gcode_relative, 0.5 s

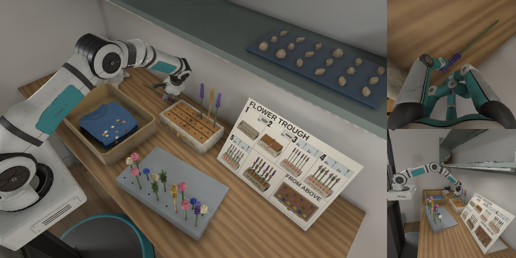R 741 215 52, 6 45 -89, 98 16 14, 35, tips 0 -24 146, -10 3 116, 15 21 146, -15 21 146, 21 7 90. Base. Camera 181 -519 847, 46 46 -76, 72 -70 2

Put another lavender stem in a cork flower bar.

G91 G1 X-0.3 Y9.1 Z-13.9 A-2.2 B0.7 C-1.9 S34.7
